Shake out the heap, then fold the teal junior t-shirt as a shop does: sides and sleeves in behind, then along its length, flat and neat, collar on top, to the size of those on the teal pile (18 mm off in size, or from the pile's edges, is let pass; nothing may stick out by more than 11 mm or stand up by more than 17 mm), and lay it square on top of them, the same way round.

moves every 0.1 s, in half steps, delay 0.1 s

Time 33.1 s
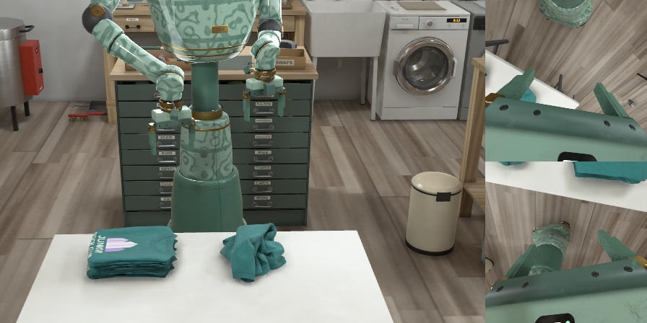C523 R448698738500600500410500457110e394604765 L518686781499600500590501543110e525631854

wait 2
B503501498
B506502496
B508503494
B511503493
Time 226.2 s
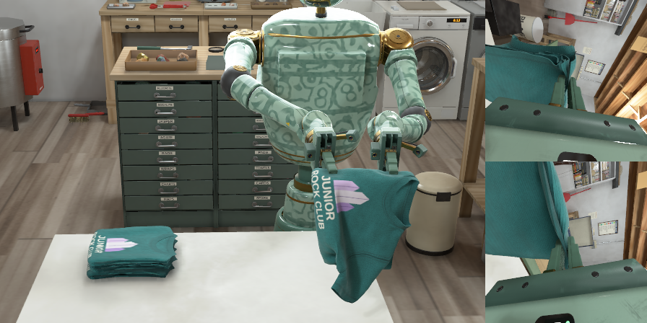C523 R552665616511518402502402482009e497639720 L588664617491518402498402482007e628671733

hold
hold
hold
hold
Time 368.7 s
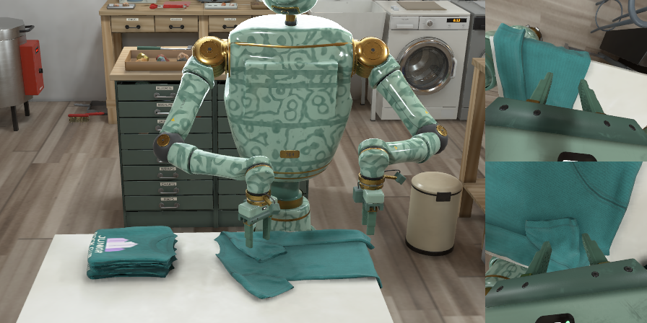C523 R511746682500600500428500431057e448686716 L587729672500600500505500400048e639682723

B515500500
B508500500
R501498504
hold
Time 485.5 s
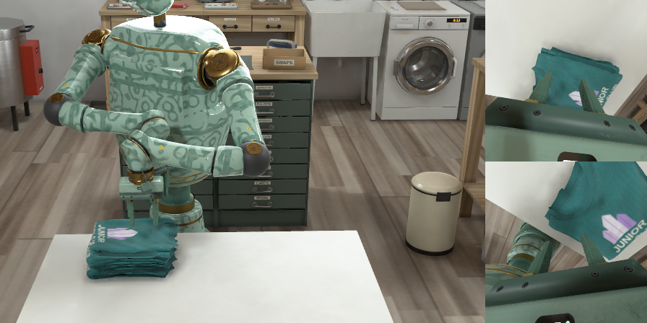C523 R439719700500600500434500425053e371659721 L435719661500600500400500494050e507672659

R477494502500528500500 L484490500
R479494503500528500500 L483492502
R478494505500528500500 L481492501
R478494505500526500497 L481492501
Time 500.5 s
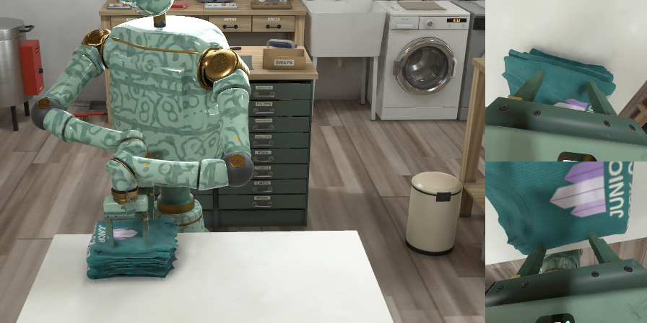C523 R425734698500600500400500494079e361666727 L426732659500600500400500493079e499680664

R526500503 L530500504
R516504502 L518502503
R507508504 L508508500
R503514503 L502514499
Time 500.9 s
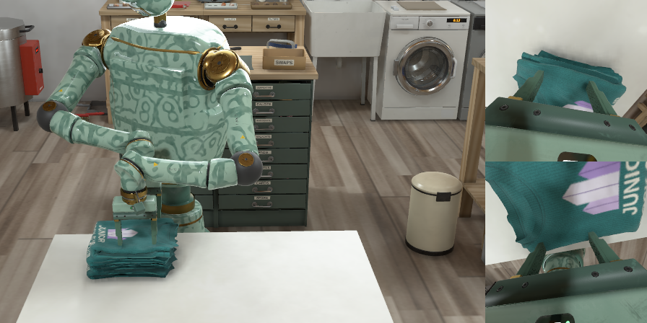C523 R429734699500600500400500494079e364667726 L430733659500600500400500493079e503680664

R501518502 L502518499
R501522502 L502520501
R499520502 L500520500
R499516502 L501514498
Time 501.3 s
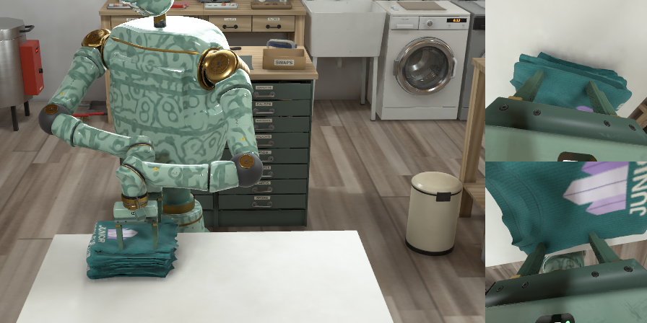C523 R430738699500600500400500494079e365669727 L431737659500600500400500493079e503681665

R499512502 L500510500
hold
R500502500
L500500500
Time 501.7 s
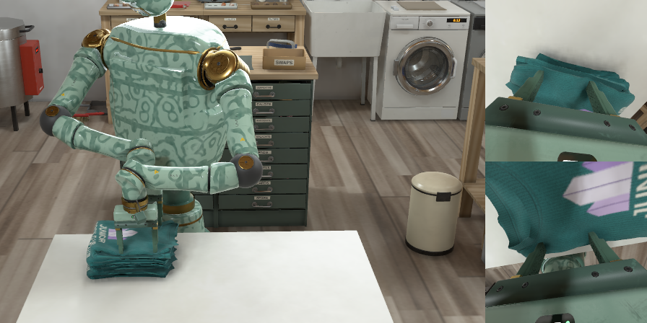C523 R430740699500600500400500494079e365671728 L430739659500600500400500493079e503682666

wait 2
R500494500 L500494500
R500486500 L500486500
R500482500 L500480500
R499478502 L501478502
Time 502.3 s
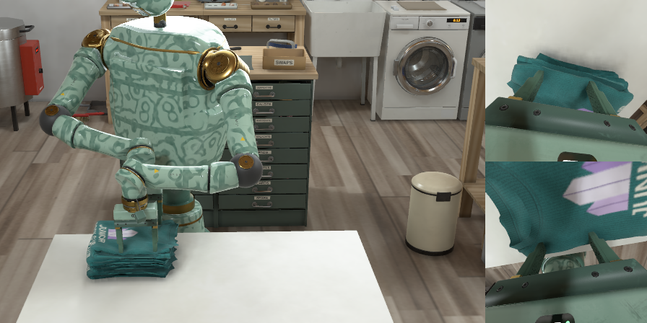C523 R430739699500600500400500494079e365670727 L430738659500600500400500493079e503682665

R501476502 L502476501
R500474500500498500505 L500474500500500500505
R500472500 L498474501
R496470499500500500504 L495472503500500500504
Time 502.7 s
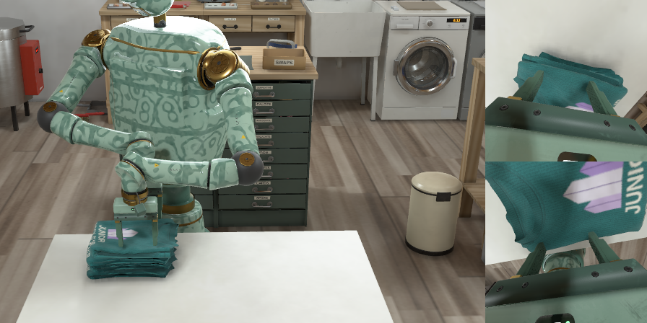C523 R430734699500600500400500493084e364667726 L431733659500600500400500493084e504679664

R492468498 L491468504
R489466495500500500504 L488466505500500500504
R487462495 L484464506
R483460494500500500504 L480462505500500500504
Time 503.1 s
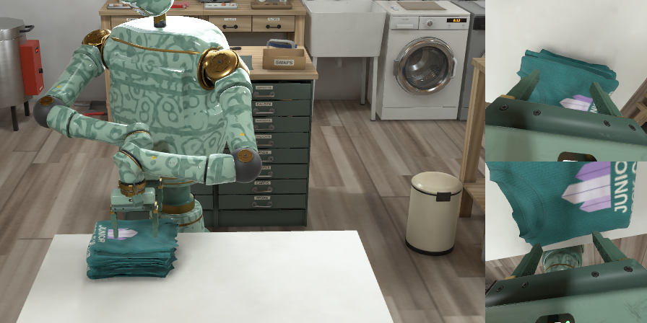C523 R428728699500600500400500493092e362662724 L429726659500600499400500493092e502676661

R480458491 L478460507
R478456490500502500504e482472499 L475458508501500498504
R476452490e482472499 L473456509
R476454490 L475458510
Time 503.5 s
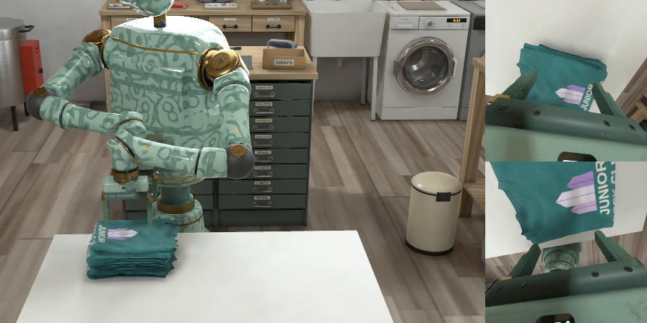C523 R423717696501600500400501494100e357654724 L424717661500600499400500493100e495670657

R485472494 L484474506
hold
R500498500
hold
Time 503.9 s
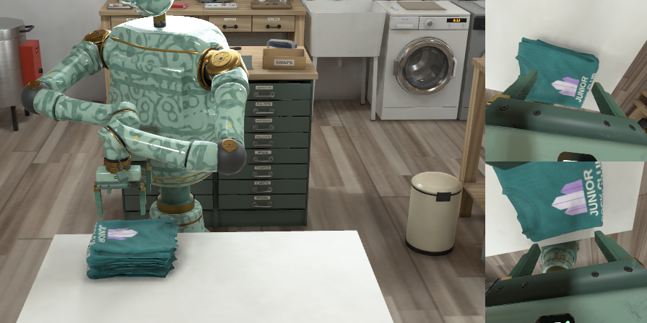C523 R421712695501600500400501494100e355652724 L421712662501600500400501493100e492668656

R500500500500500500493 L500500500500500500493
R494504498501500498500 L494504500501500498500
R488510499501500496494 L487508501501500496493
R480514499500500494500 L484512500500500494500
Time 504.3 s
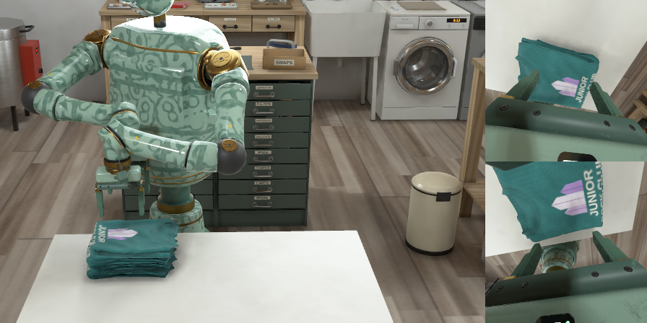C523 R420713695501600500400501494093e355652724 L420713662501600500400501493093e492669656

R478516498500500492493 L481514501500500492494
R476518498501500490500 L479516501500500492500e463508507
R476520498501500490494 L477518500501500490493e459510508
R474522495501500490500 L475520502501500490500
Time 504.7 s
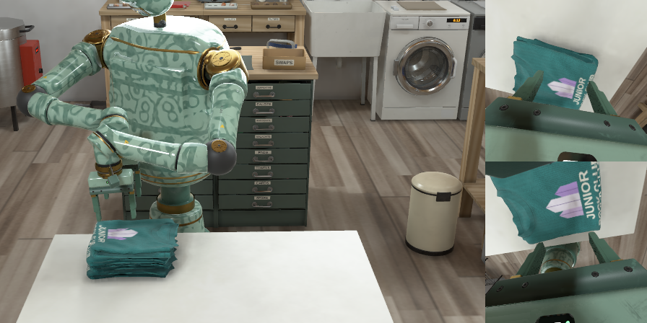C523 R415717694508600501400508494074e348658730 L416716662508600500401508493073e483670657

R472522497501500490493 L473520501501500490493
R470522496501500488500 L471518499501500490500
R470522496499500487493 L473520499501500488494
R470522496501500488500 L473520499501500490500
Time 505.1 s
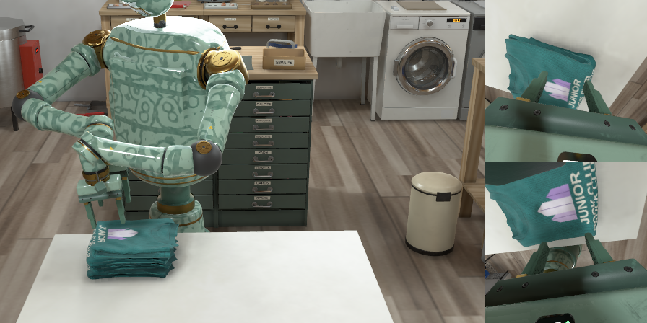C523 R410721694515599501401515494067e344662735 L411720662515599501401515493066e476670658

R470522494501500490494 L473520501501500490493
R472520495501500490500 L475518502499500489500
R474520497501500490493 L475516500499500489493
R476518498501500490500 L477516500500500492500
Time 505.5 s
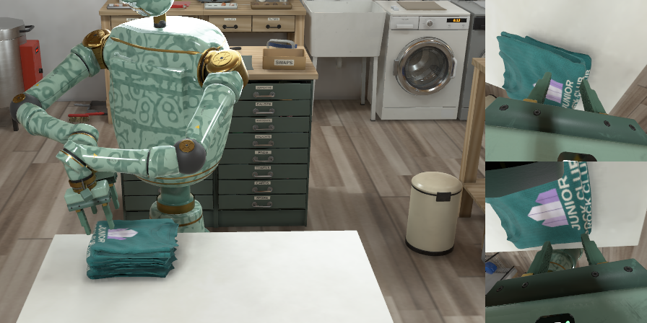C523 R403726692524597502403524494047e339667743 L404725662524597502403524493046e463670662

R480516499500500492493 L479516501500500492494
R482514497500500492500 L484514500500500494500
R486510498500500494500 L485510500499500496500
R490506499 L492504500501500498500
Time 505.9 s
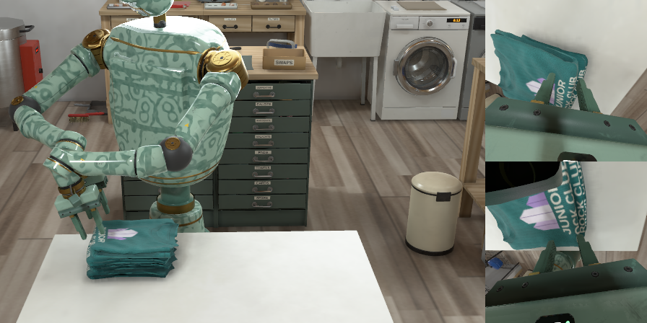C523 R399729692529596502405529494040e338669746 L401728662530595502405530493040e457670665

hold
hold
hold
hold
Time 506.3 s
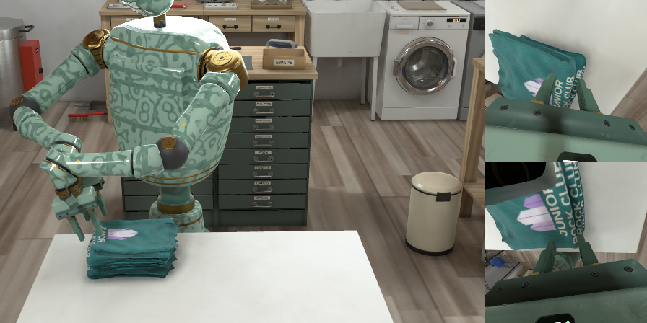C523 R397730692530595502405531494040e337670747 L399729661531595502405531493040e455670666

R500514500501500498500 L499514502501500498500
R500526500501500496500 L501528502
R499530502499500496500 L502532501499500496500
R498528501 L502528501
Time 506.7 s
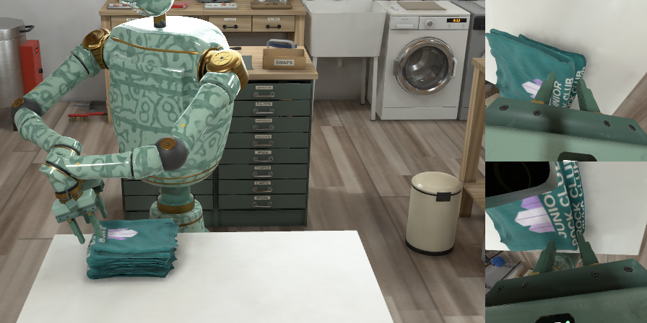C523 R397733692532595502405532494040e338672748 L400732662532595503405532494040e454672668

R498524501501500498500 L499524502
R500522500501500498500 L500520500501500498500
R500516500 L501516498
R498514499 L500514500
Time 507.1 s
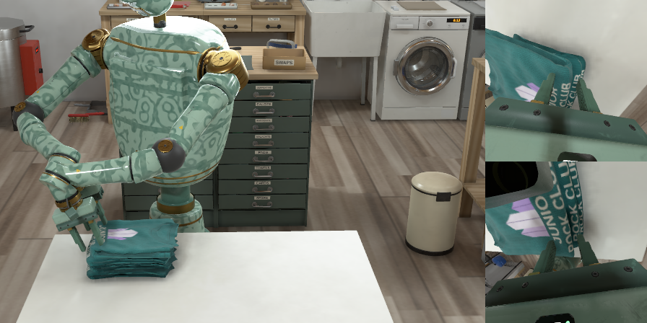C523 R397739692534594502406534494040e339675749 L400738661534594503406534493040e452674671

R499510502 L499510502
R502508501 L501508502
R500506500 L502506501
R500504500
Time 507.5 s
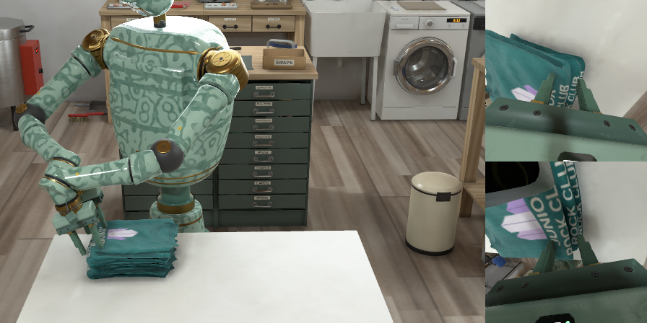C523 R397741692534594502406534494040e340676749 L399740662534594502406534494040e452675672

hold
hold
R500500500501500498496 L500500500500500500495
L502500501
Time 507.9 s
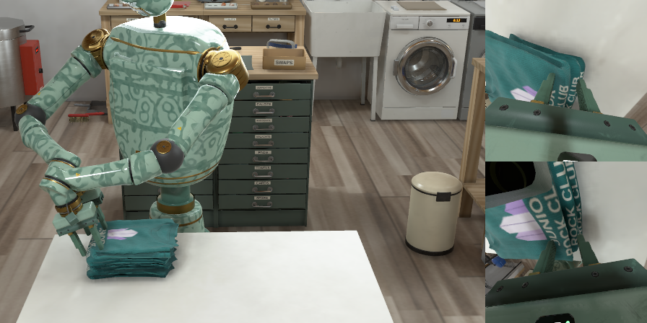C523 R397742692534594502406534494036e340676750 L400740661534594502406534494035e451675672

R502498501500500500500
hold
R501500502500500500495 L502500501500500500496
R502500501
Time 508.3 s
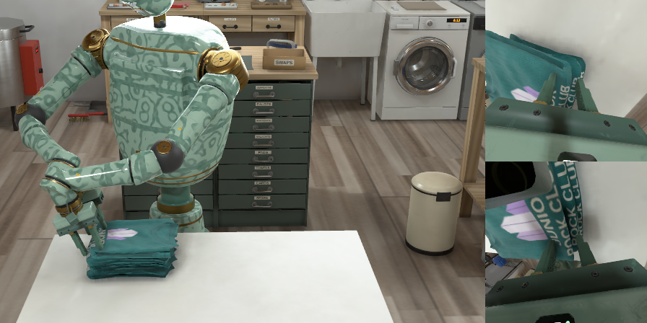C523 R397741692534594502406534494031e340676749 L400740662534594502406534494031e452675672

R504498501500500500496 L504498501500500500495
R506496502 L506498502
R506498502499500502494 L506498502500500500494
R506498500 L506498502
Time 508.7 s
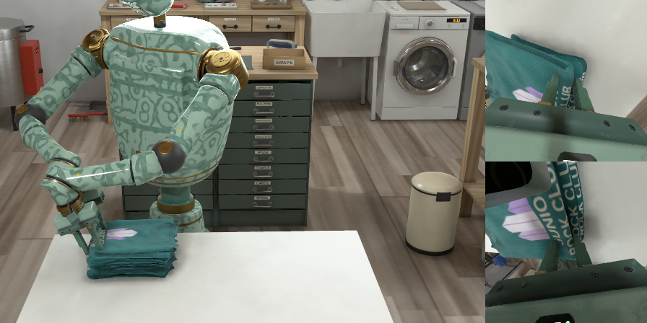C523 R398741692534594502406534494022e340676749 L401740662534594502406534493021e452675671

R508498500500500500495 L508496502500500500496
R508496502 L508498500
R508496502500500500495 L508498500500500500495
R506498502 L506498502
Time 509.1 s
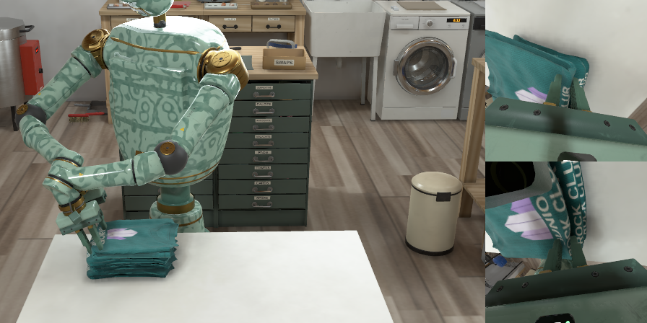C523 R399741692534594502406534494013e341676749 L402739662534594502406534493014e454675670

R508498500500500500496 L506498502500500500495
L506498502
R504500501
hold
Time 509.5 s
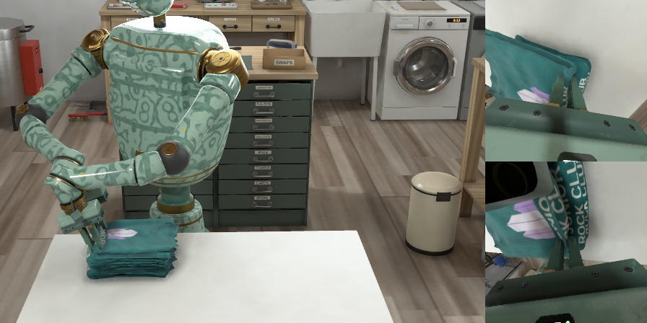C523 R400740692534594502406534494010e341676748 L403739662534594502406534493010e455675670

hold
R502500501500500500497 L502502499500500500497
hold
R502502501
hold
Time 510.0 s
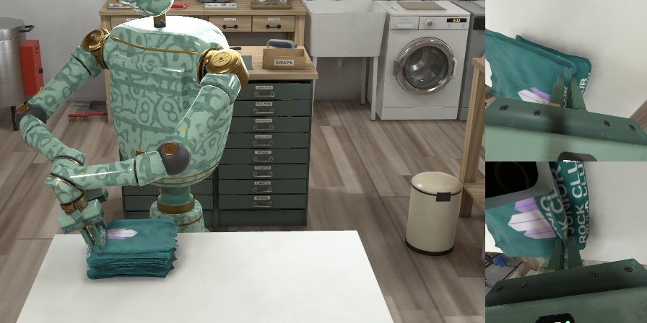C523 R400740692534594502406534494008e341676748 L403739662534594502406534494009e456675670

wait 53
R500500500 L502498501
R500498500 L500496500
R498498499 L498498499
R494500500 L496500499
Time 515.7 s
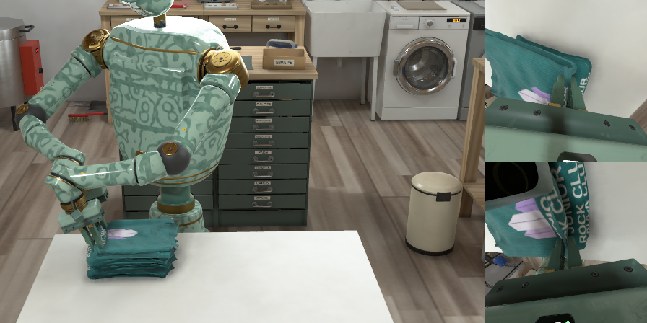C523 R400740692534594502406534494008e341676748 L403738662534594502406534493008e456675669

R492500500 L494500498
R492500500 L492500500
R492500500 L492500500
R492502500 L492500500
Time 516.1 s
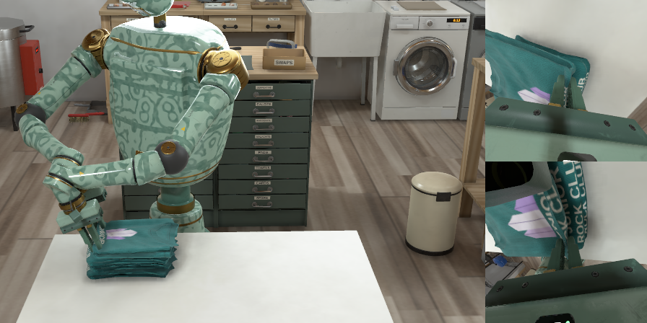C523 R399739692534594502406534494008e340676749 L402738662534594502406535494008e454675670

hold
R498500501 L496500501
hold
R498500499
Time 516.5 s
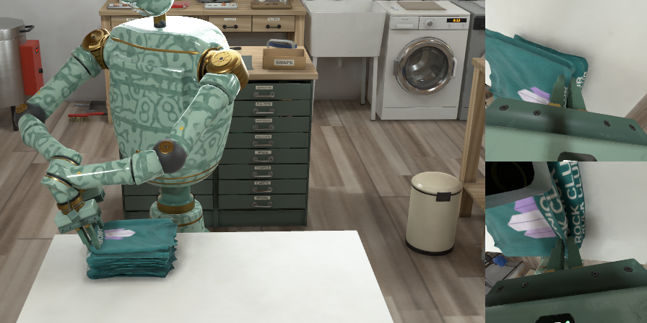C523 R398740692534594502406534494008e340676749 L401738662534594502406535493008e453674671

hold
hold
hold
R498500501 L498500499
R496500501 L496500499
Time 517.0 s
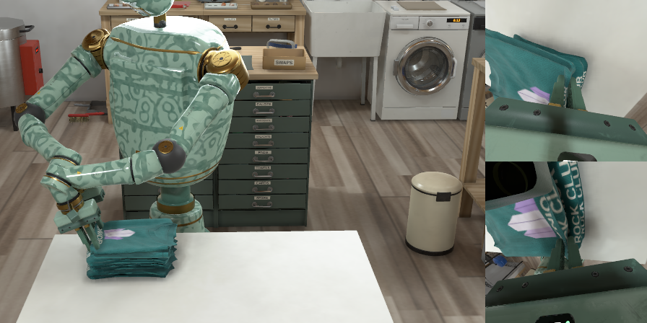C523 R398740692534594502406534494008e340676749 L401738662534594502406534494008e453674671

hold
R496502499 L496500501
hold
R499500502500500500504 L498500499499500502504
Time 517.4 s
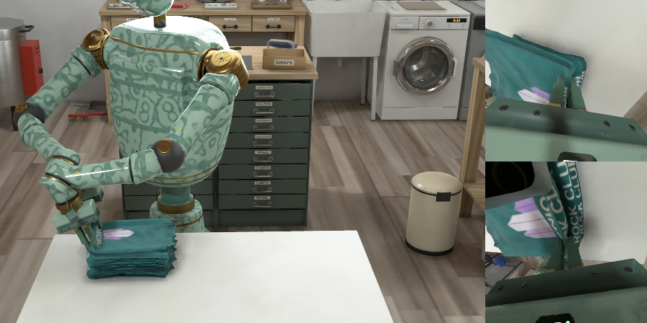C523 R397740692534594502406534494008e340675749 L400738662534594502406535494008e452674671

R499500502
R498500499499500502506 L498500499499500502505
R496498499498500506500 L498498501499500504500
R496496501498500508509 L496498501500500506509
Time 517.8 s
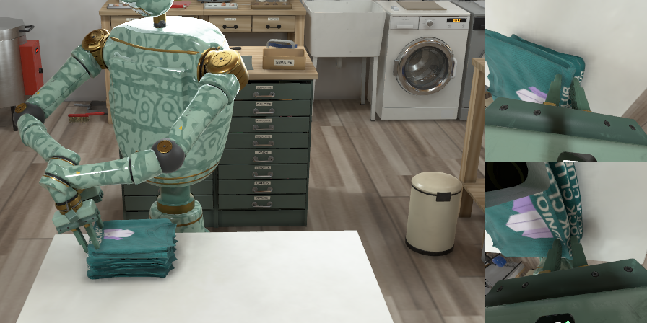C523 R397740692533594502406533494018e339675749 L399738661533594502406533493018e452674671

R494496500500500508500 L494498500500500508500
R492496500500500508509 L492496500499500510509
R492496500499500510500 L492496500499500510500
R490496499499500510500 L492496500499500510500
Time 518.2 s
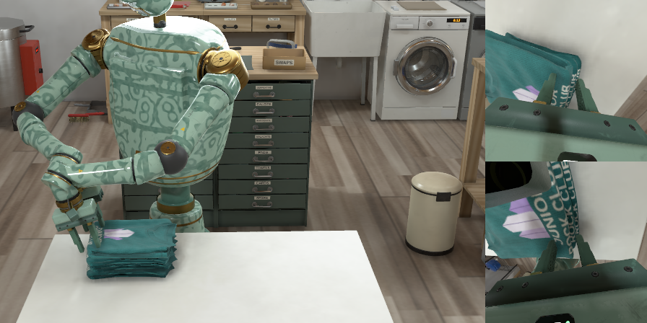C523 R395739692526596501404526494036e339674748 L398738661526596502404526493036e455675670

R488496499500500508500 L488496499500500508500
R486496498500500508500 L485496500500500508500
R482494499499500510500 L482494499497500510500
R480494499499500510503 L480494499497500510503
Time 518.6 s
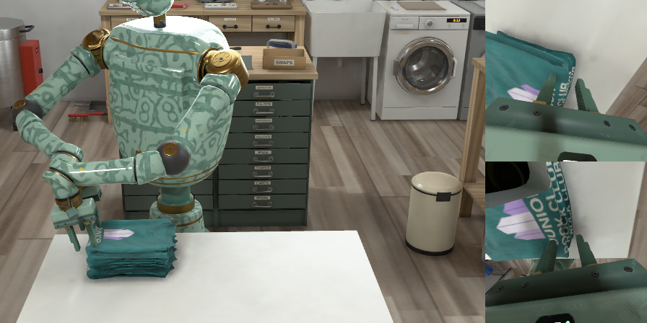C523 R392738691520598501402520494036e339672747 L394737661520598501402520493036e456675669

R479494501499500510500 L478494498499500510500
R479492501499500510500 L478492498499500510500
R482490499499500510500 L484490500499500510500
R486490498499500510500 L487488501499500510500
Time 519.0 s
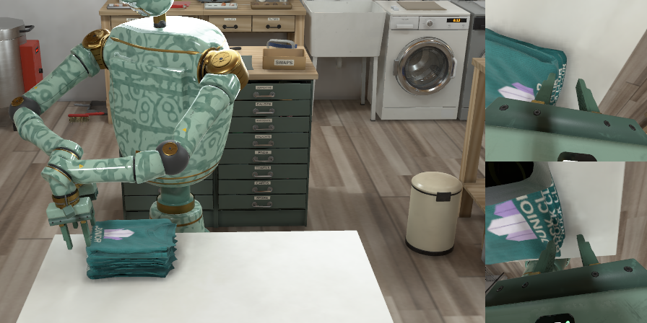C523 R388737691514599501401514494039e337670747 L390736661514599501401514493039e455675670

R492486500500498508500 L492486500500500508500
R496480501498500508503 L496482501500500508504
R498476501498500508500 L496476501498500508500
R498472499500500506500 L498472501498500506500
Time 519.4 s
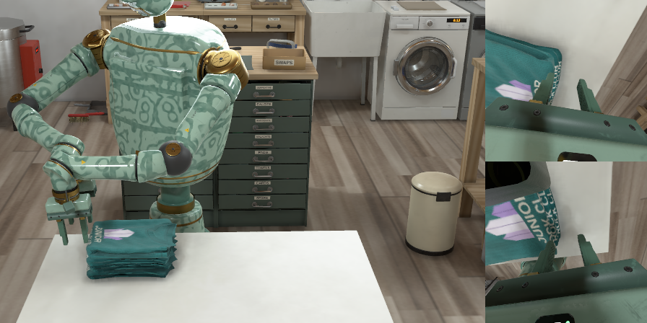C523 R386734691507600500400507494042e337667745 L389732661507600501401507493043e457675668

R498470499500500506500 L498470499500500506500
R499470502501500504513e498486493 L500472500501500504512
R501472502501500504500 L502472501499500504500
R506474502499500504511 L506472502499500502511
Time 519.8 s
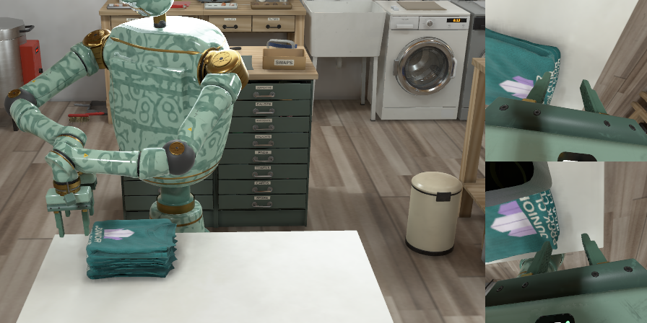C523 R386727691503600500400503493055e336663743 L388726661503600500400503493055e459673666

R512472503 L511472499499500502500
R518472503499500502511 L516472500501500502512
R524474504501500502500 L523474500
R530474506501500502511 L527474499499500502511
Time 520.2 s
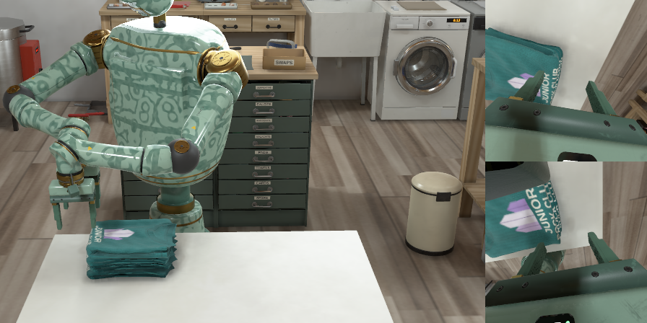C523 R389721692501600500400501493077e336659740 L392720661501600500400501493078e464671662

R533474509 L531472500
R537472508499500502512 L535472501499500502511
R541472509 L539474500
R539474508 L539476500e536494489
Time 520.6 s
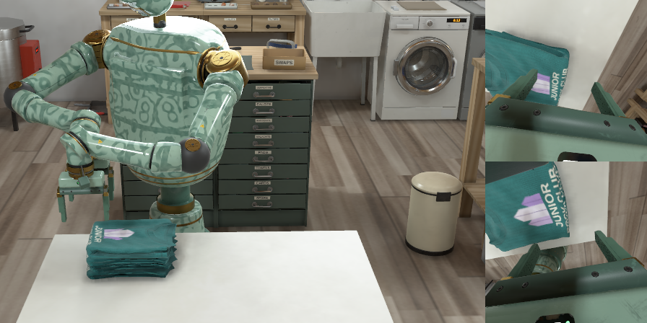C523 R397716693500600500400500494100e339655736 L399714660500600499400499493100e472669658

R525484507 L525484500
hold
L499500502
hold
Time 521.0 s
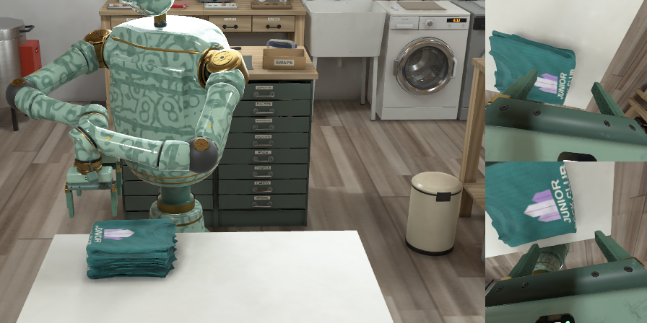C523 R400714694500600500400500493100e341653734 L402712660500600499400500493100e474668658

L504500501
R493496502 L521498499
R482492506501500498500 L540496498501500502500
R475490508501500496500 L554494498501500504500
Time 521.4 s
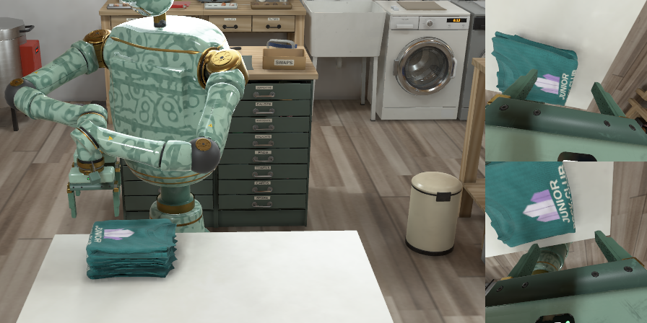C523 R399713694500600500400500494100e340653734 L405712660500600500400500493100e476668657

R473488509501500496500 L565492496
R470486513499500496500 L573492496499500504500
R465486514499500496500 L578492495
R462486513501500496500e471500532 L584492495501500504500
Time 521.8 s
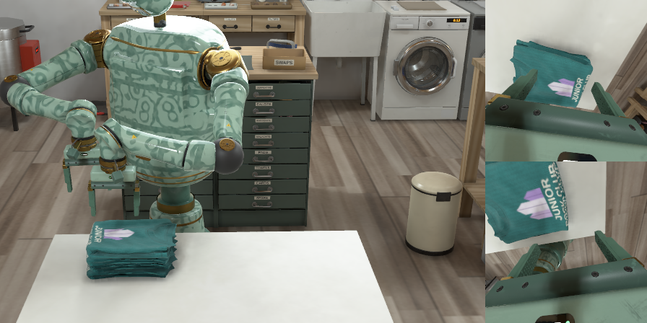C523 R392711696504600500400504494100e335652739 L419711659496600499400496493100e491668655

R460484512501500496500 L588492496501500504500
R461484515502500494500 L590492494501500504500
R459482514502500494500 L590490494499500504500e597484523
R459484514501500496500 L590490494499500504500
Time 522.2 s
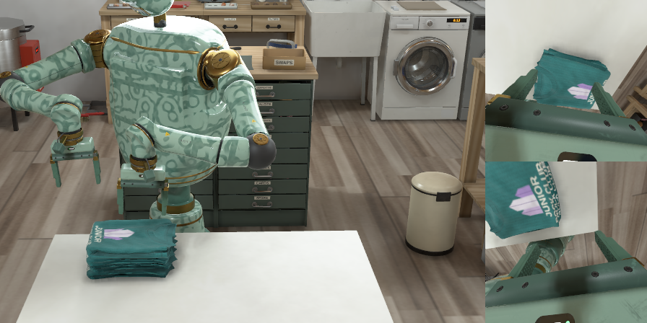C523 R384707699507600500400507494100e328651746 L437709657492600499401492493100e511665657

R460484512501500496500 L588492494501502504500
R462484513501500496500 L584492495
R464484513499500496500 L582492494501500504500
R466486512499500496500 L576492495
